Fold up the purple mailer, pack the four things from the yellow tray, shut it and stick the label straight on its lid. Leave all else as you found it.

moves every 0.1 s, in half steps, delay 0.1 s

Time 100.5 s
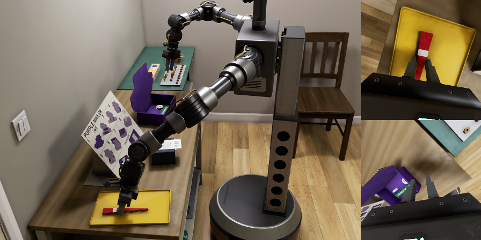C531 R477711755480598491568520570025e541632793 L435755502466594500498500600022e509658526

L500500500500500500497
hold
L500500500500500500497
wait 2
L500498500
L500484500
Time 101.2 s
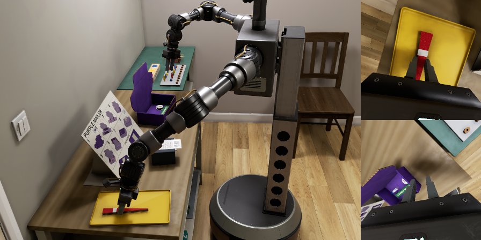C531 R477711755480598491568520570025e541632793 L435755502466594500498500600019e509657526

L500464500
L502430502
L504402510500502500500
L508402547500512500500
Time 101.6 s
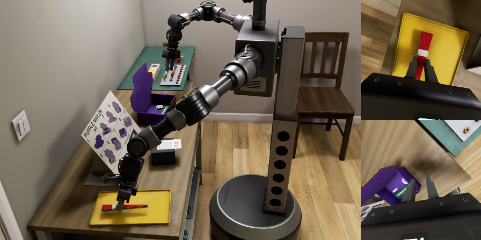C531 R477711755480598491568520570025e541632793 L435748502466594499498500600019e511653524

L514424589500522500500
L517456617500530500500
L519484633500536500500
L520500641500538500500
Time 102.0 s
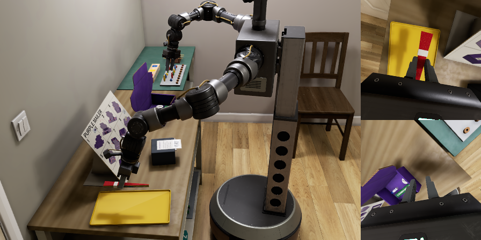C531 R477711755480598491568520570025e541632793 L437732518466594504511500599019e519645518

L521502643502538500500
L522502640502536500500
L523500642502536500500
L524502640500536498500
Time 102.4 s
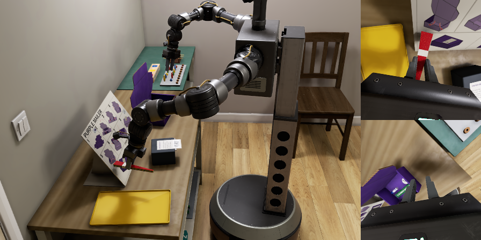C531 R477711755480598491568520570025e541632793 L442732547468594513537500593019e518644518

L524502640500536498500e454490532
L522502640502538500500e448488541
L522500638502536500500
L524500638500536500500
